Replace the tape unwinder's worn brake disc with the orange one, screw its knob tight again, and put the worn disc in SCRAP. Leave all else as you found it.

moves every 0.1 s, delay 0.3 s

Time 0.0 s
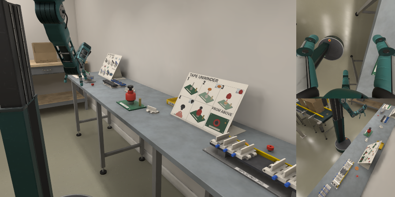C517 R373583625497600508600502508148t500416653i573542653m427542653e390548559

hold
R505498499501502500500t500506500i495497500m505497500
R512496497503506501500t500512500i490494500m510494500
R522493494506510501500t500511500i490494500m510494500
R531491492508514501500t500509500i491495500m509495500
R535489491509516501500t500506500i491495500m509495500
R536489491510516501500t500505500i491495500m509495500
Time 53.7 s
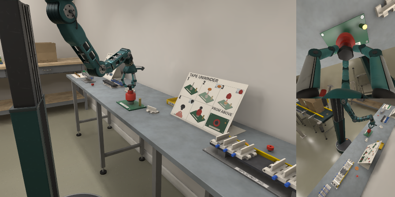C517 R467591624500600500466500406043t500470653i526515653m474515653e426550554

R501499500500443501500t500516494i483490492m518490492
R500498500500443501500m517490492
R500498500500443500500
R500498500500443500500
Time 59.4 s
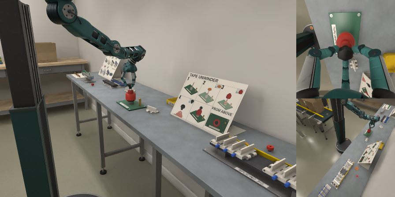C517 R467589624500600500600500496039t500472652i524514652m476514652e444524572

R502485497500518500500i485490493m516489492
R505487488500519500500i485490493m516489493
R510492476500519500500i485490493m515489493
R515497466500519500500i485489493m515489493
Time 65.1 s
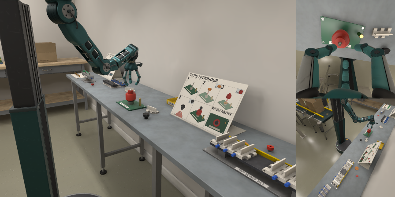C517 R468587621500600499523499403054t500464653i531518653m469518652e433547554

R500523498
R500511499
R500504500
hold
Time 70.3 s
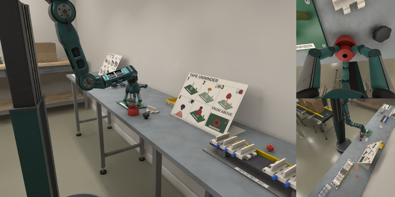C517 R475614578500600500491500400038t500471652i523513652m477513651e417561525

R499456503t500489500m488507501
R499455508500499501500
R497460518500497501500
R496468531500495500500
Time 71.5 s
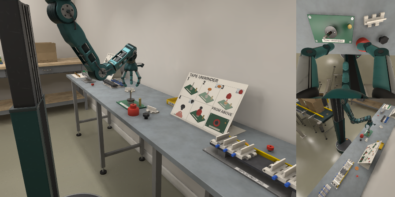C517 R470584609500600499507499400069t500458652i537521652m463521652e429553545

R498539513501498500500
R500549504
R501552499
R500550498501500499500
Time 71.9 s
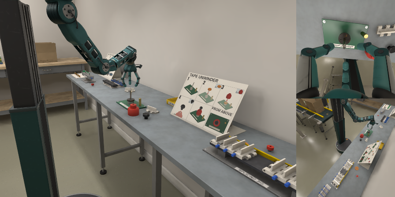C517 R467591624499600499515499401069t500458652i537521652m463521652e431547555

R500541499
R500529500
R501516500
hold
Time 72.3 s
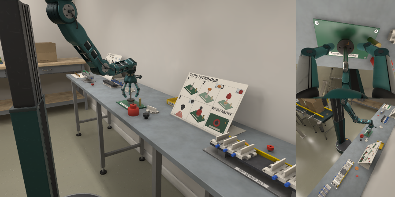C517 R467611624500600499515499401069t500458652i537521652m463521652e430548554

hold
R500500499
hold
Rt500505500i496498500m505497500
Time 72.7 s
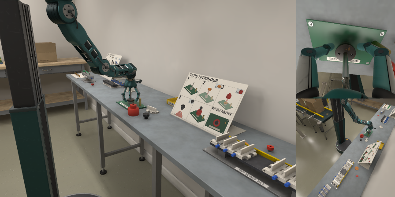C517 R467617624500600500515500401069t500458652i537521652m463521652e431547555

Rt500511500i491495500m509495500
Rt500503499i496498499m504497499
Rt500510497i487492497m513492496
Rt500517494i479488492m521488491
Rt500522493i474485489m526485488
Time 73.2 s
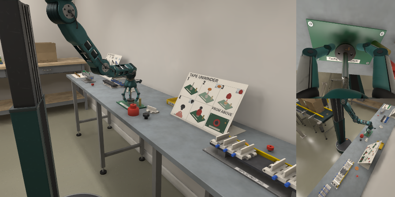C517 R467617624500600500515500401060t500462652i534520652m467519653e430547555

R500493500i476486489
R500482500
R500471500
R500464500
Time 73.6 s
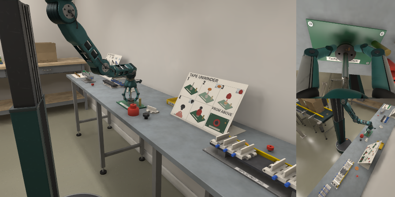C517 R467617624500600500515500401051t500466652i529517651m471517651e430547555

R500460500
R500460500
R501460498
R503460495500501501500
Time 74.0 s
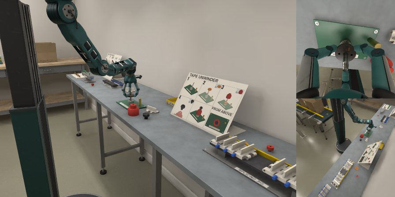C517 R467607624500600500515500401051t500466652i529517651m471517651e430548554

R510467486500504500500
R519480473499508500500
R526492461499511501500
R530497455500512501500
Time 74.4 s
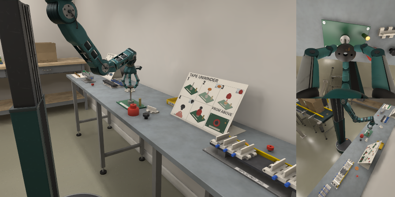C517 R467590623500600500515500401051t500466652i529517651m471517651e431547554

R531500452500513500500
R532501452499513500500
R531501452499514500500
R531500453499514500500
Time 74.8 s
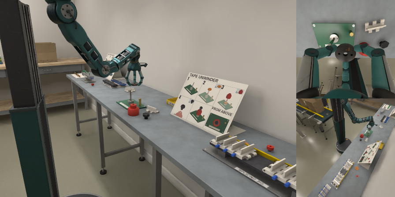C517 R477585609500600500501500400051t500466652i529517651m471517651e433550548

R531500453499513500500
R532499453500513499500
R532500452500513499500
R532500452499513500500
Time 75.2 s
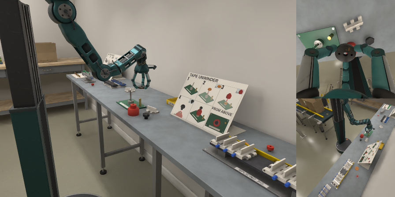C517 R490585590499600500481500402051t500466652i529517651m471517651e436552538

R532500453499513500500
R532500453499514500500
R530507454500513500500
R528517457500512499500
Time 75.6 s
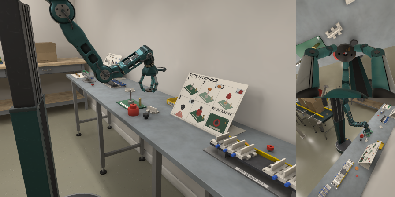C517 R503585570500600500464500407051t500466652i529517651m471517651e440552530

R522530467500509499500
R514543480499506499500
R506553491
R501557498
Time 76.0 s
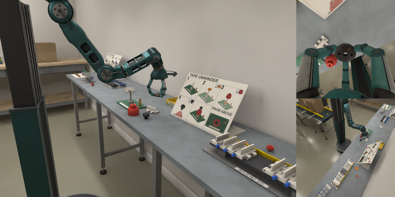C517 R516588551499600501447500415051t500466652i529517651m471517651e445551523

R500554500
R499548501
R500537501
R500526501m524485489
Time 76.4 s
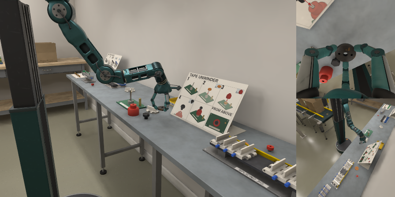C517 R520608545499600500442499418051t500466652i529517651m471517651e444551521

R500514501
R499506501
hold
hold
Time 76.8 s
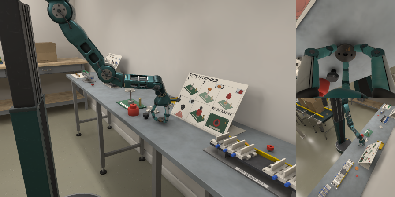C517 R520624545500600500443499418051t500466652i529517651m471517651e446550521

Rm524485489
Rm524485489
Rm524485489
R500501501m524485489
Rm524485489
Rm524485489
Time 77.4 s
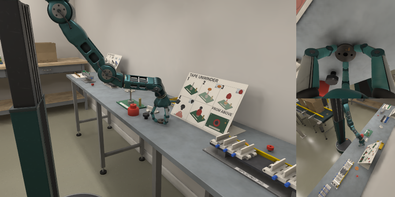C517 R520626546500600500443500418051t500466652i529517651m471517651e446550522

Rm524485489
Rm524485489
R500501500500501500500t500510497i488493496m513492496
Rt500499500i499500500m501500500
R500501500500502500500i501500500m499500500
R500501501500502500500t500499500i501501500m498501500
R500494501500502500500t500499500i501501500m498501500
R500483500t500498500i502501500m498501500
R500468499t500492500i507504500m493504500
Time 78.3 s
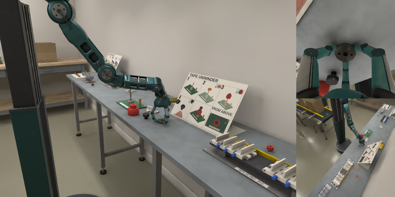C517 R520625546500600500442500419054t500464652i530517652m470517652e446550522

R500455498500500499500i506504501m494504501
R500447495499499496500i505503501
R499446491499498492500
R499449487499497488500
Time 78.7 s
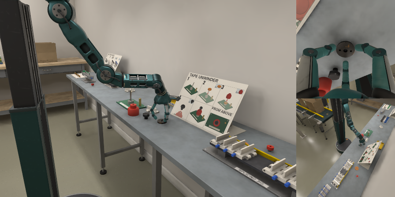C517 R520619546500600500440500420060t500461652i533519652m467519652e444551521

R498453484498496484500
R498455482498496482500
R499457481498496482500t500500501
R500457480498496482500
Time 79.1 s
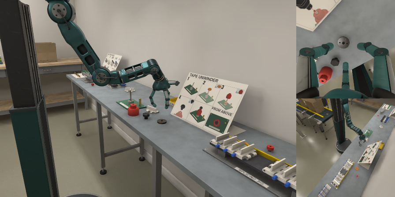C517 R520597543512599499443506418071t500456652i538522653m462522652e439554520

R500458481498496482500
R499458481498496482500
R499458481498496482500
R499458481498496482500
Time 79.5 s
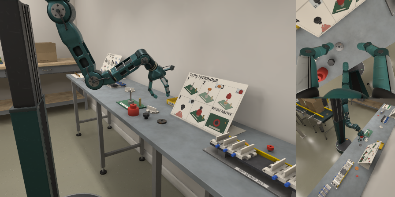C517 R520579535537593498451518415071t500455653i538522653m462522652e431558517

R499458481498496482500
R499458481498496482500
R500459482498496482500
R500464484498496484500
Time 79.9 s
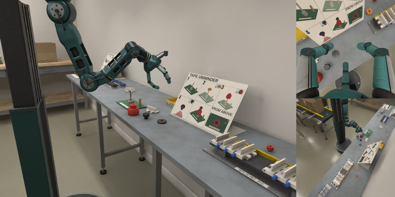C517 R520561527560580499462527412071t500456653i538522653m462522652e426560514

R500472488499497488500
R500482492499498492500
hold
R501499499500500499500
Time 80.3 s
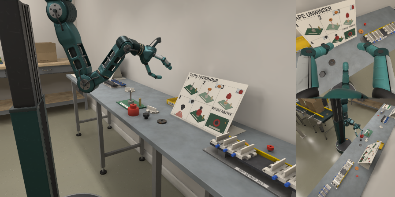C517 R520544520578563501475533409071t500456653i538522653m462522652e425560510

hold
R500501500
hold
hold
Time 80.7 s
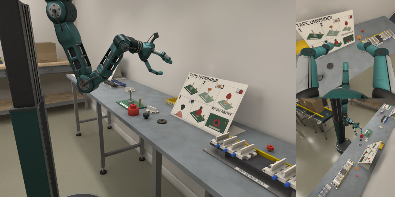C517 R520539518582557502479534408071t500456653i538522653m462522652e425560509

B500500498
B500500492
B500500483
B500500473
R500500499 B500500464
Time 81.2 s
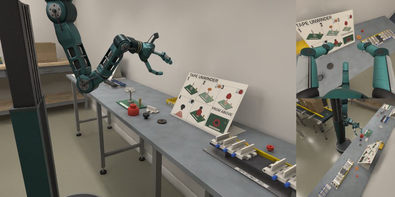C517 R520539517582557502478534409071t500456653i538522653m462522652e425560509

B500500455
B500500447
R500499499 B500500440
B500500434
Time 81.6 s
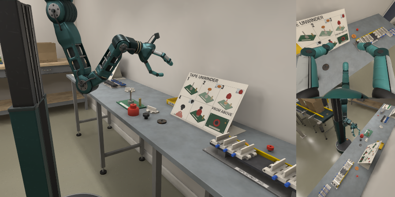C517 R521539506582557495471534411071t500456653i538522653m462522652e425560506

R500500499 B500500428
B500500424
B500500420
R499500500500501500500 B500500416
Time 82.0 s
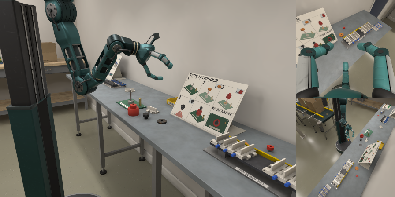C517 R518539481580557481456534417071t500456653i538522653m462522652e424560499

B500500413
B500500413
R500500500 B500500413
B500500414
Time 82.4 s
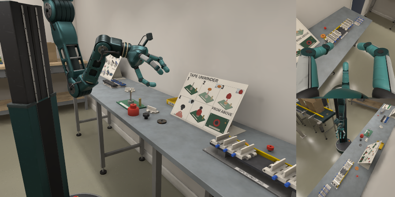C517 R508539450573557463437534430071t500456653i538522653m462522652e420560490

B500500416
B500500420
B500500424
B500500429
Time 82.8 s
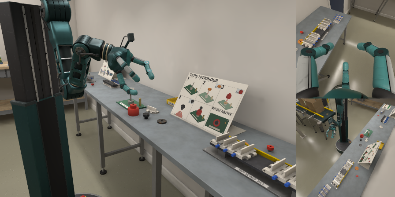C517 R490539421561557446422534448071t500456653i538522653m462522652e414560481

B500500435
B500500442
B500500449
B500500457
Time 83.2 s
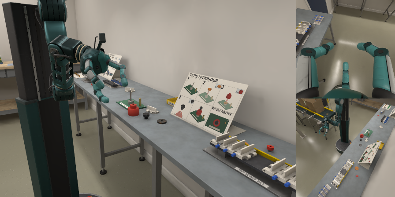C517 R469539400549557434413534466071t500456653i538522653m462522652e408560474

R501500501 B500500466
B500500475
R501499501500499500500 B500500484
R502499501
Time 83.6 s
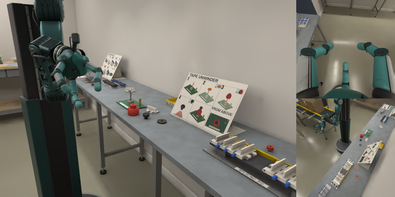C517 R452539388539557428409534478071t500456653i538522653m462522652e402560470

R501500500 B504500499
B512500501
B522500501
B532500500
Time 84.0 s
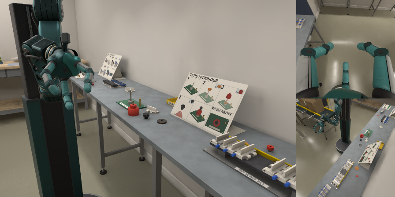C517 R448539386537557427408534481071t500456653i538522653m462522652e400560469

B540500500
B548500500
B555500500
B561500500
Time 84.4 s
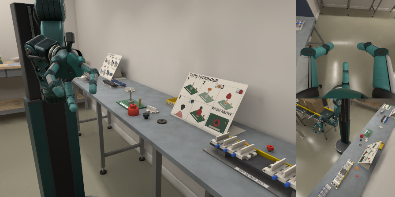C517 R454539379537557427408535481071t500456653i538522653m462522652e405560463

B566500499
B570500499
B573500499
B574500500
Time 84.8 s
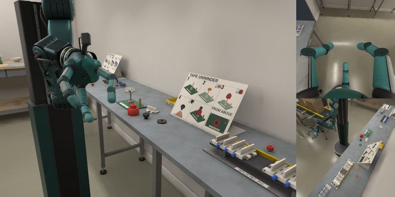C517 R470539362537557427408534481071t500456653i538522653m462522652e420560447

B574500500
B573500499
B570500499
B567500499
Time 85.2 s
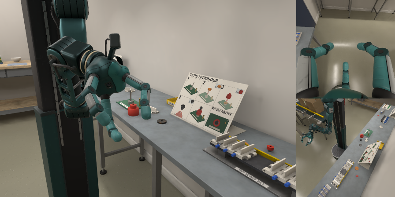C517 R490539338536558427408534481071t500456653i538522653m462522652e439560425

B562500500
B556500500
B549500500
B542500499
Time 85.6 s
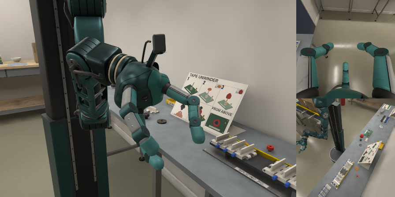C517 R508539317536558427408534481071t500456653i538522653m462522652e458560403

B534500499
B525500500
B515500500
B506500501
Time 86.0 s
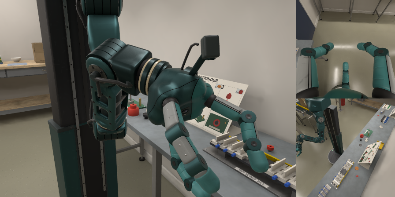C517 R521540302536558427408534481071t500456653i538522653m462522652e472560387

B501500506
B499500517
B499500530
R502500500 B500500542
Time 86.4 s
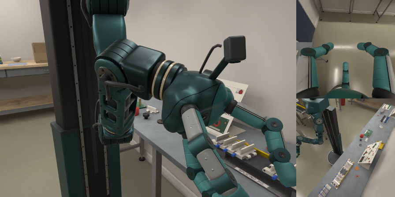C517 R525540298536558427408534481071t500456653i538522653m462522652e477560382

B501500553
R503501500 B500500562
R501500501 B500500569
B500500575
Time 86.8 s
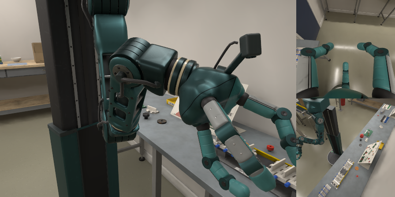C517 R535539305543557430410534473071t500456653i538522653m462522652e480560383

R499499502 B500500580
B500500583
B500500583
B500500582
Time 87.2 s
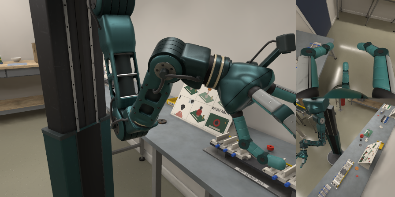C517 R558539323556557440417534456071t500456653i538522653m462522652e487560388

B500500579
B500500575
B500500568
B500500560
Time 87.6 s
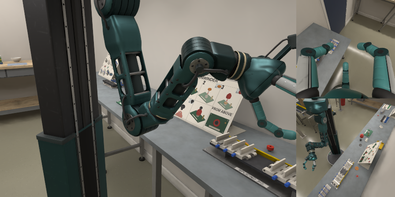C517 R578539349568557455430534437071t500456653i538522653m462522652e494560396

R500500499 B500500550
B500500539
B500500528
R499500499 B500500516
